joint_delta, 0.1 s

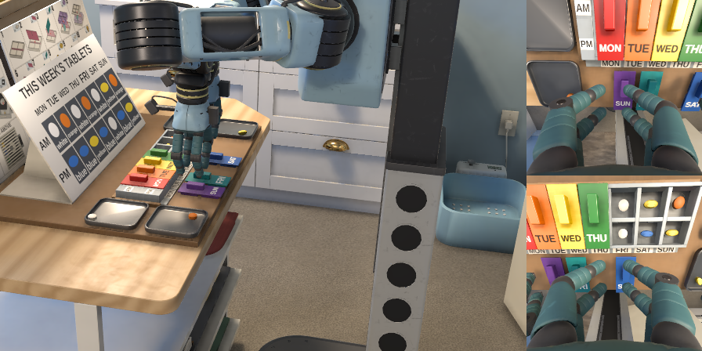R joints 68 26 -87 119 -112 93 2, 332 -23 863, 2 1 -100, 1 -100 -1, 22, tips 19 -19 131, 19 20 131, -19 19 131, -19 -19 131. L joints 99 43 -118 134 -101 71 2, 310 123 860, 0 1 -100, 2 -100 -1, 22, tips 19 19 131, 19 -19 131, -19 -19 131, -19 19 131. Torso joints 683. Base. Camera -84 1421 1492, 17 -88 -43, -98 -21 3

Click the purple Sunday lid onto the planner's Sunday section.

R471547484547473494505499i500500500m500500500r500501500 L478449493472480478532501t500500500i500501500m500501500r500500500 B500500500
